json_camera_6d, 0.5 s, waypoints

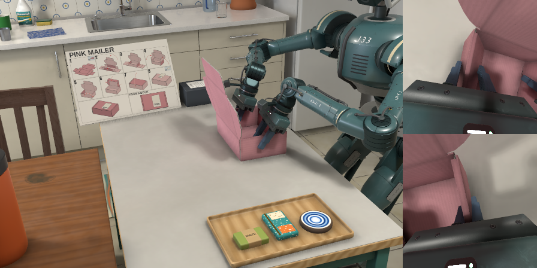R 125 -40 1666, -34 89 32, -28 -41 87, 9. L 188 23 1453, -45 79 41, -28 -57 78, 38. Base. Camera 1515, -4 -90 -43
{"right": {"position": [0.125, -0.040, 1.666], "rotation": [-0.900, -0.203, -0.384, -0.276, -0.415, 0.867], "gripper": 0.009}, "left": {"position": [0.188, 0.023, 1.453], "rotation": [-0.847, -0.236, -0.476, -0.279, -0.565, 0.776], "gripper": 0.038}, "base": [0.000, 0.000, 0.000]}

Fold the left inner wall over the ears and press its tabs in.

{"right": {"position": [0.125, -0.037, 1.666], "rotation": [-0.902, -0.198, -0.385, -0.279, -0.415, 0.866], "gripper": 0.004}, "left": {"position": [0.197, 0.050, 1.467], "rotation": [-0.932, -0.114, -0.343, -0.268, -0.417, 0.869], "gripper": 0.022}, "base": [0.000, 0.000, 0.000]}
